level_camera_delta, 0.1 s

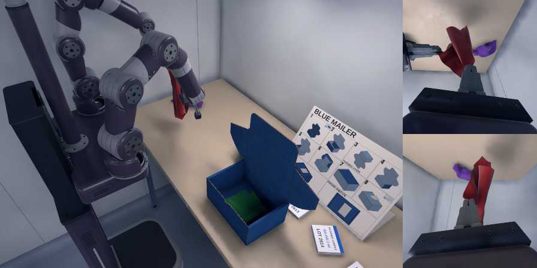R -77 718 1091, -16 55 82, -89 29 -37, 2. L -162 606 1162, 27 92 27, -49 -11 86, 2. Base. Camera 951, -2 66 75, 100 3 0

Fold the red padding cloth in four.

R503491487498507490498 L499504501503515504498
